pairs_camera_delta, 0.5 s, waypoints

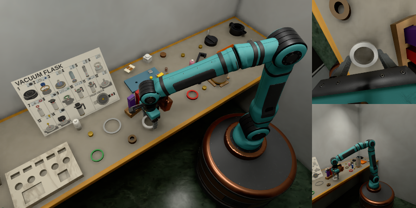R -30 83 1155, 0 60 80, -56 -67 49, 78. Camera 1017, 1 -60 -80

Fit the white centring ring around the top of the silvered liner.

position x=+128 y=-153 z=-38 rotation rx=+0.1 ry=-0.1 rz=+0.0 grip=-4
